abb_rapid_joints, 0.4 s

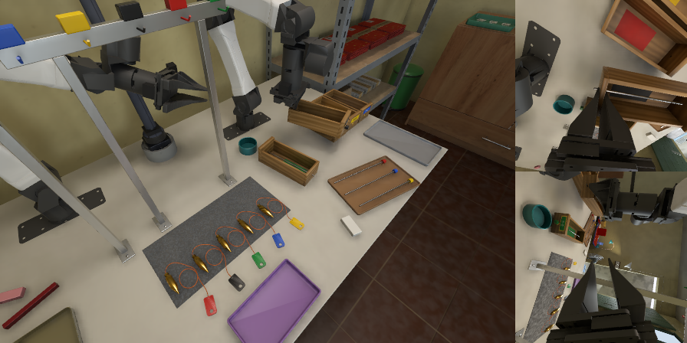R joints 93 -10 128 -5 136 91, 132 130 998, 69 67 -27, 0 37 93, 24. L joints -16 -22 123 79 90 -85, 209 390 895, -1 0 -100, 93 36 -1, 7. Camera 650 -97 1301, -54 41 -74, 62 78 -2
T_ROB_R: MoveAbsJ [92.7,-9.9,127.7,-5.1,136.0,91.3], vmax, fine, tool0;
T_ROB_R: g_MoveTo 24.5;
T_ROB_L: MoveAbsJ [-16.4,-21.8,123.4,78.9,90.1,-85.1], vmax, fine, tool0;
T_ROB_L: g_MoveTo 6.8;

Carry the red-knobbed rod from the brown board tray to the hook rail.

T_ROB_R: g_MoveTo 24.4;
T_ROB_L: MoveAbsJ [-17.3,-24.5,127.5,77.2,89.9,-95.0], vmax, fine, tool0;
T_ROB_L: g_MoveTo 0.0;
